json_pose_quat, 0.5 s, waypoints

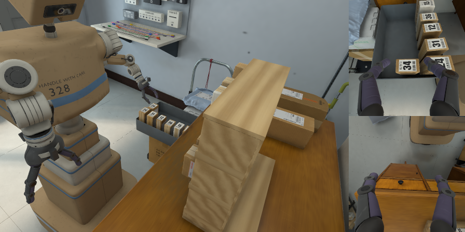R 349 -279 406, 0 0 -100, 0 100 0, 126, tips 0 -74 146, 0 74 147. L 95 571 168, 70 -1 -72, -2 -100 0, 76, tips 0 47 146, 0 -46 147. Base. Camera 786 -456 915, -36 73 -58, 86 50 8
{"right": {"position": [0.349, -0.279, 0.406], "rotation": [0.001, 0.000, -1.000, 0.001], "gripper": 0.126, "thumb": [0.000, -0.074, 0.146], "index": [0.000, 0.074, 0.147]}, "left": {"position": [0.095, 0.571, 0.168], "rotation": [0.001, 0.927, -0.009, 0.376], "gripper": 0.076, "thumb": [0.000, 0.047, 0.146], "index": [0.000, -0.046, 0.147]}, "base": [0.000, 0.000, 0.000]}

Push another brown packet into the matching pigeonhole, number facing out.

{"right": {"rotation": [0.000, 0.000, -1.000, 0.000]}, "left": {"position": [0.094, 0.572, 0.111], "rotation": [0.003, 0.927, -0.013, 0.375], "gripper": 0.081, "thumb": [0.000, 0.049, 0.146], "index": [0.000, -0.049, 0.147]}}
